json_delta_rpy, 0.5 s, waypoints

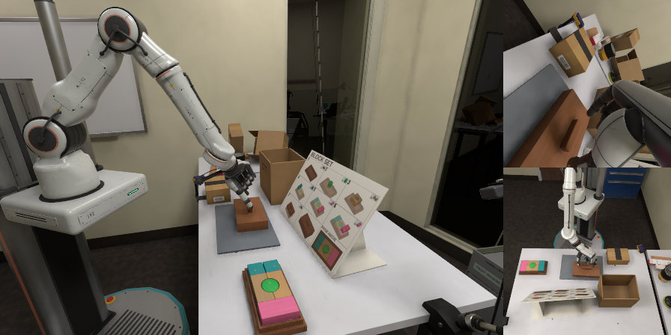R 506 367 840, 41 21 -89, -46 89 0, 61, tips 21 10 177, 21 123 178, 9 62 106, -14 57 94, -31 55 85. Camera 836 -483 1295, -32 89 -34, 94 33 -4

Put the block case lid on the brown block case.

{"arm": {"position": {"x": 1.3, "y": -0.1, "z": -25.6}, "grip": 0.35, "thumb": {"thumb_x": 0.2, "thumb_y": 12.0, "thumb_z": 0.0}, "index": {"index_x": 0.0, "index_y": -13.0, "index_z": 0.0}, "middle": {"middle_x": -0.2, "middle_y": 0.0, "middle_z": -3.5}, "ring": {"ring_x": -0.1, "ring_y": 0.0, "ring_z": -3.4}, "little": {"little_x": 0.5, "little_y": 0.0, "little_z": -2.5}}}
